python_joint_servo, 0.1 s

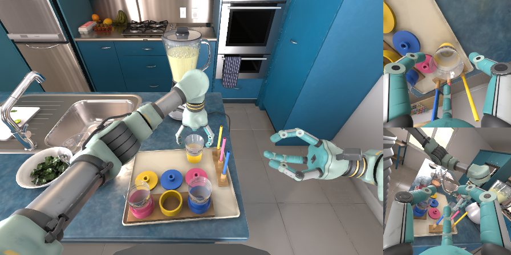R joints 4 48 5 118 151 -74 50, 393 -203 293, 21 98 0, 98 -21 0, 50, tips 0 -33 147, 29 16 146, -29 17 147. L joints 71 -2 -59 56 102 -129 -86, 595 -13 130, 0 0 -100, 100 0 0, 95, tips 0 56 147, 48 -28 147, -48 -28 146. Torso joints 503. Base. Head 0 43. Camera 109 -3 644, 73 0 -68, 0 -100 0
right.servo_j([0.077, 0.844, 0.093, 2.052, 2.630, -1.288, 0.870])
right.gripper.move(0.050)
right.move_thumb(0.000, -0.033, 0.147)
right.move_index(0.029, 0.016, 0.146)
right.move_middle(-0.029, 0.017, 0.147)
left.servo_j([1.239, -0.034, -1.038, 0.972, 1.778, -2.243, -1.496])
left.gripper.move(0.095)
left.move_thumb(0.000, 0.056, 0.147)
left.move_index(0.048, -0.028, 0.147)
left.move_middle(-0.048, -0.028, 0.146)
torso.move(0.503)
base.move(0.000, 0.000, 0.000)
head.move(0.001, 0.750)

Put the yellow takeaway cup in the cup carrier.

right.servo_j([0.077, 0.844, 0.094, 2.052, 2.631, -1.288, 0.869])
right.move_thumb(0.000, -0.034, 0.146)
right.move_index(0.029, 0.017, 0.147)
right.move_middle(-0.029, 0.017, 0.146)
left.servo_j([1.199, -0.041, -1.037, 0.948, 1.704, -2.184, -1.562])
left.gripper.move(0.096)
left.move_middle(-0.049, -0.028, 0.146)
